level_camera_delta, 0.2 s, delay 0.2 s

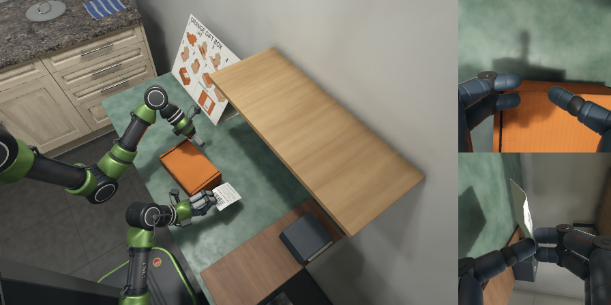R -37 802 320, 88 17 44, 12 -98 13, 0, tips 0 -7 129, 12 7 130, -12 6 130. L -118 818 571, 27 95 15, 66 -7 -75, 26, tips 0 22 130, 12 -21 131, -12 -21 131. Base. Camera 925, 1 85 53, 100 -1 0

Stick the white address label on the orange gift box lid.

R501501499500500500500t500504497i500495497m500496498 L500500500500500500499t500500500i500500500m500500501 B500500500
